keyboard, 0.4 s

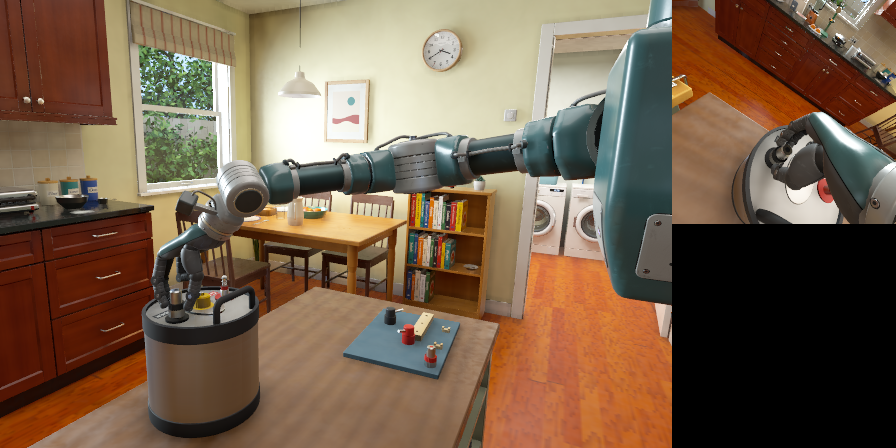R -258 268 677, -5 99 -13, -91 1 40, 27, tips 15 26 124, 24 68 125, 6 68 125, -10 40 62, -22 39 55. Base. Camera 1310, 0 19 98, 100 -2 0

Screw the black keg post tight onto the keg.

> a1 w1 q31 middle 0 1 0 ring 0 0 3 little 0 0 2
